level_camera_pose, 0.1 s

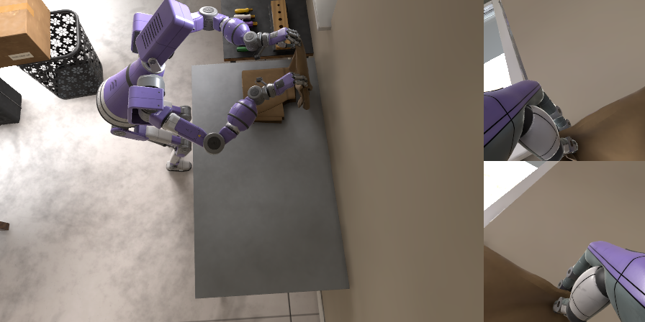R 248 1348 844, 90 38 23, 37 -93 5, 1, tips 15 33 124, 22 50 125, 5 50 126, -13 49 123. L 235 1347 1036, 92 38 -11, -38 93 0, 1, tips 17 -32 124, 21 -49 125, 4 -47 126, -13 -48 122. Base. Camera 1627, -2 95 32, 100 2 0
R562837461590538523537407505001t500500500i500500500m500500500r500500500 L559837509592538489462593500001t500500500i500500500m500500500r500500500 B500500500

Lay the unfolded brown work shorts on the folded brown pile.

R559846461591534523534406504000t506542477i496472484m500485491r501498499 L556846509593534489466594500000t504457476i496527485m502513492r500501500
